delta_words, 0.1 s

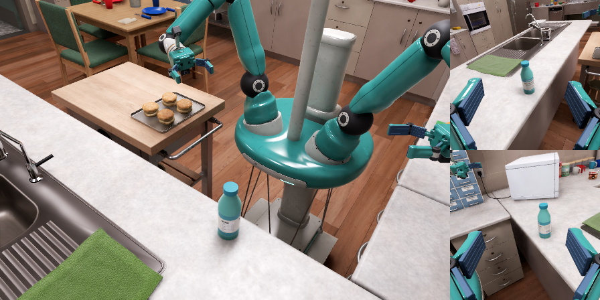R -74 434 912, 46 7 -88, -89 10 -45, 96. L 384 407 568, -100 7 6, 7 18 98, 96. Camera 731, 2 62 79, 100 -3 0

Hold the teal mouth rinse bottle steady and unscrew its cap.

hold
